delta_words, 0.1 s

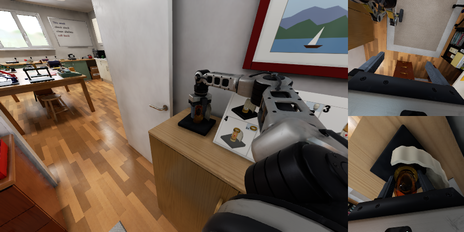R 136 335 593, 0 100 0, 94 0 35, 58. L -366 -9 -202, 0 100 0, -70 0 -72, 110. Base. Head -46 30. Camera 400, 0 50 87, 100 0 0

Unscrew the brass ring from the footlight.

R right 0 ccw 27 tipright 1 close 14 L right 0 B500500500
